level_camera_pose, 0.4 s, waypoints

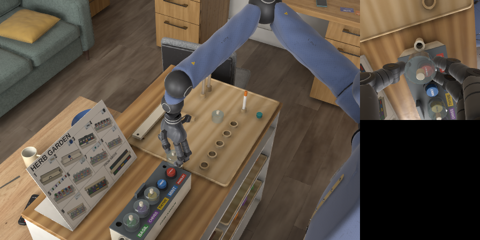R -21 1234 1125, 1 100 0, 65 0 -76, 46, tips 0 -35 177, 15 33 178, -15 33 178. Base. Camera 1407, 0 68 73, 100 0 0
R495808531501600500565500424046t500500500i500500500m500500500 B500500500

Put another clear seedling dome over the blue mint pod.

R484808511500600500565500424031t500512496i500489497m500490498
